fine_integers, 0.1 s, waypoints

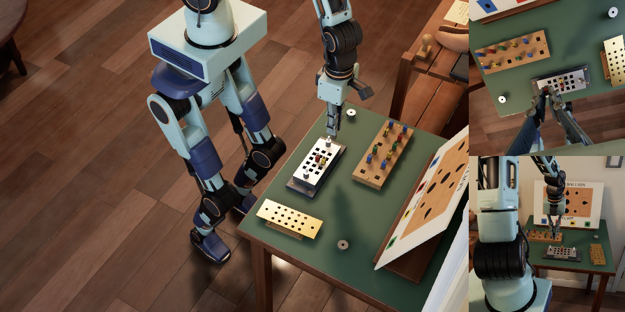R 454 -27 125, 1 1 -100, 11 -99 -1, 9. Base. Camera 919 -888 1163, -45 47 -76, 77 63 -6
45385,-2702,12511,-31253,-1768,-118,875,0,0,0

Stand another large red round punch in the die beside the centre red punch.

42003,-7278,8846,-31394,-1902,61,0,61,-52,-2
